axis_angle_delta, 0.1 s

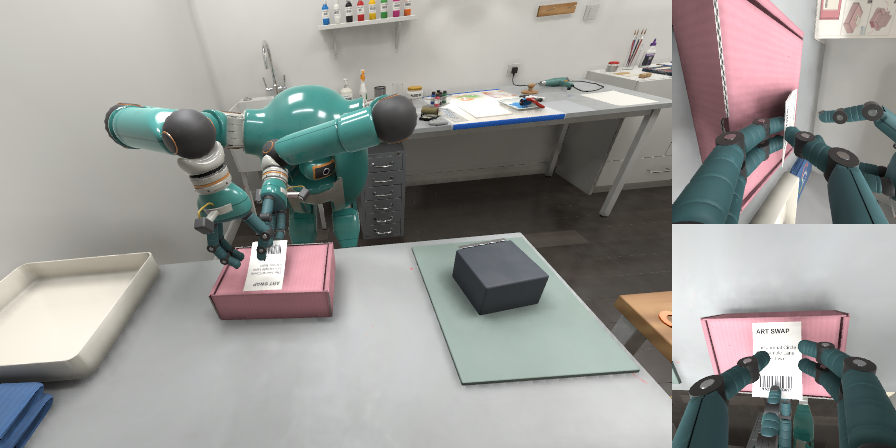R 595 -80 938, 3 13 -99, -3 -99 -13, 30, tips 0 -24 145, 12 23 146, -12 23 147. L 520 -58 910, 86 -3 -51, 51 -2 86, 0, tips 0 8 145, 12 -5 146, -12 -5 146. Base. Camera 1035 121 1293, -83 -6 -56, 0 100 -9

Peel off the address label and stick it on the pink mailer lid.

right position: 0.1 0.6 -1.5; rotation: -0.98 0.21 0.00 3.9; gripper: 3.0; thumb: 0.0 0.0 0.0; index: 0.0 0.0 0.1; middle: 0.0 0.0 0.0
left position: 0.0 0.0 0.0; thumb: 0.0 -0.7 -0.3; index: 0.0 0.6 -0.2; middle: 0.0 0.5 -0.2
base: 0.0 0.0 0.0
